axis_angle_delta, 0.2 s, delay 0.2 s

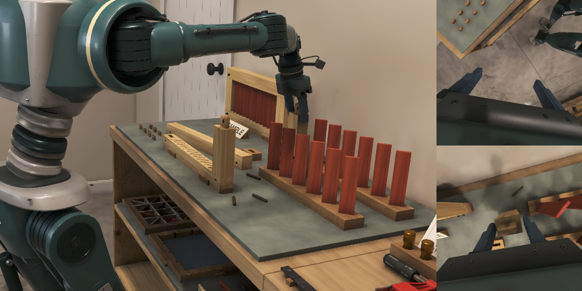R 663 -211 153, 24 -9 -97, -39 -92 -1, 58. L 330 362 272, 0 0 -100, -96 -27 0, 110. Base. Camera -611 -1037 484, 72 64 -27, 67 -74 4

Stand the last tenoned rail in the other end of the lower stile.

right position: 0.0 0.0 -0.4; gripper: 1.8
left position: 0.0 0.0 0.0
